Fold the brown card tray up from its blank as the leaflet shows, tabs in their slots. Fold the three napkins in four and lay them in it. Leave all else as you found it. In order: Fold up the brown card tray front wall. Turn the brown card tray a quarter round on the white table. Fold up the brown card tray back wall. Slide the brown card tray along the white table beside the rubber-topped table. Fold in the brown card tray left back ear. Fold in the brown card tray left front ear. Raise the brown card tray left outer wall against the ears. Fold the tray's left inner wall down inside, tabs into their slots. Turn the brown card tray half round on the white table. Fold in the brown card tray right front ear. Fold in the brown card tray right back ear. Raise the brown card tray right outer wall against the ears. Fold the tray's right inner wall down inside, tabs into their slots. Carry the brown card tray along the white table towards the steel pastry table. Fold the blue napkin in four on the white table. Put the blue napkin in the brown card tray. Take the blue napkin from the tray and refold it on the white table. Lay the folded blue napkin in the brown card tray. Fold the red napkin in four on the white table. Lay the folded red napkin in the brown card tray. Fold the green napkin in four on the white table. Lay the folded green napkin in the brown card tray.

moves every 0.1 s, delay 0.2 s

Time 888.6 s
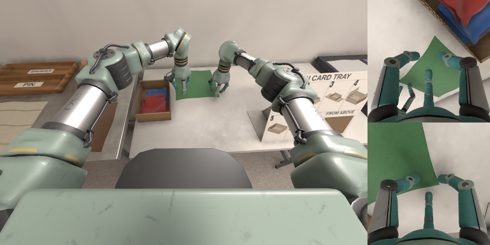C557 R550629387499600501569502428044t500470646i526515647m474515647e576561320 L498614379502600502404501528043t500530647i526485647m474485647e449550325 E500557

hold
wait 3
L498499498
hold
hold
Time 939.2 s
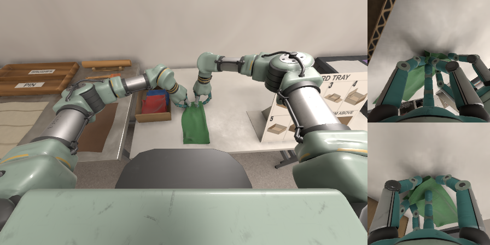C557 R524631369498600497549499413033t500476646i521512647m478512646e573551323 L505628363543589515519475595004t500507647i509492647m491494647e419572318 E500557

R500502499
R500502499
hold
hold
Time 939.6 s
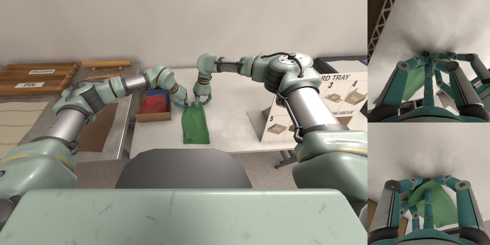C557 R524632369498600497549499413033t500476646i521512646m478512646e573552323 L505628363543589515519475595004t500507647i509492647m491494647e419572318 E500557

hold
Rt500504500i497498500m504498500
R500501498
Rt500504500m504498500
Rt500504500i497498500m504498500
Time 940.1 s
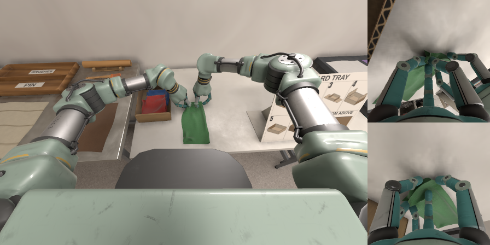C557 R524632369498600498549499413030t500478646i520512646m480511646e573552323 L505628363543589515519475595004t500507647i509492647m491494647e419572318 E500557

Rt500504500i497498500m504498500
Rt500504500i497498500m504498500
Rt500504500i497498500m504498500
Rt500504500i496498500m504498500
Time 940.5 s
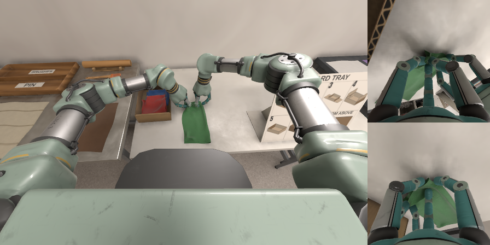C557 R524632369498600498549499413021t500483646i517510646m484509646e573552323 L505628363543589515519475595004t500507647i509492647m491494647e419572318 E500557

Rt500504500m504498500
Rt500504500i496498500m504498500
R501501499t500504500i496498500m505498500
Rt500504500i496498500m505498500
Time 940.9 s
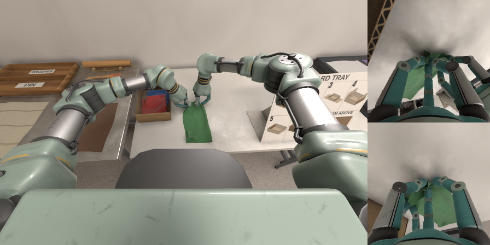C557 R524632369498600498549499413013t500487646i515508646m487506647e573552323 L505628363543589515519475595004t500507647i509492647m491494647e419572318 E500557

R501501499t500505500i495497500m506498500
Rt500505500i495497499m502501499
R500501499t500505500i494497499
Rt500506499i493496499m501501499
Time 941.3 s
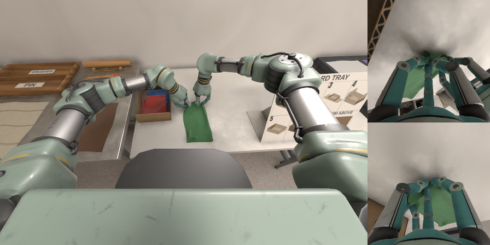C557 R524632369498600498549499413008t500491647i513508648m489504648e573552323 L505628363543589515519475595004t500507647i508492647m491494647e419572318 E500557

R500501498t500502499
Rt500505497i494496496m506497497
Rt500510495i488492492m512493494
R500501498t500515492i482489488m518489490
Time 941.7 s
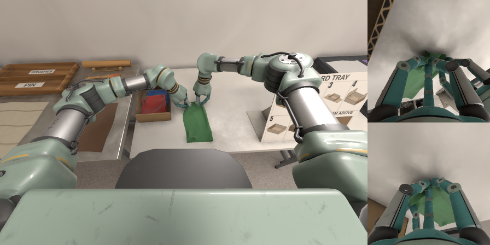C557 R524631369498600498549499413006t500493648i511507649m488507647e573551323 L505628363543589515519475595004t500507647i508492647m491494647e419572318 E500557

Rt500516492i481488488m519489489
R500501498m518489489
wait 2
R501492498501500500500 L501492499500499500500
R501483497502499500500 L501484499501498500500
R501474497503499500500 L501477498
R500470497504499501500 L500474498502498501500
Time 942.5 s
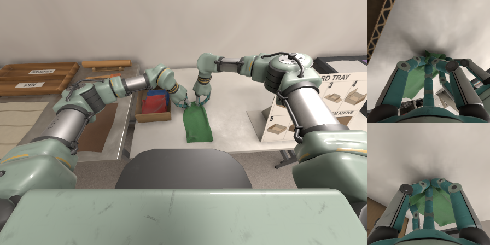C557 R524631369498600498549499413005t500494647i510508648m490507647e573551323 L505628363543589515519475595004t500507647i508492647m491494647e419571318 E500557

R499468497505499501500t500515491 L499473498502498501500
R498467497505499501500 L498472498503497501500
R497466498505499501500 L497470499503497501500
R496466498505499501500 L496469499503497501500
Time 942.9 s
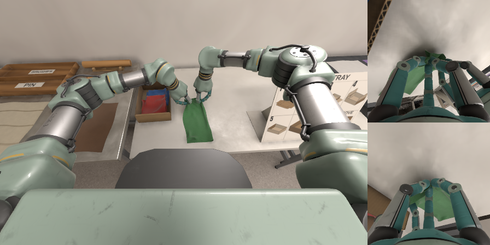C557 R524623368498600502550503413004t500494647i510508648m490507647e577546322 L505621363542589517517473595004t500507647i508492647m491494647e418567319 E500557

R495466498505499502500 L495468500502497501500
R496466498506499502500 L495469499502497501500
R496466498506499501500e504480496 L496468499502497501500
R496466499506499501500e502479496 L496469499503497501500
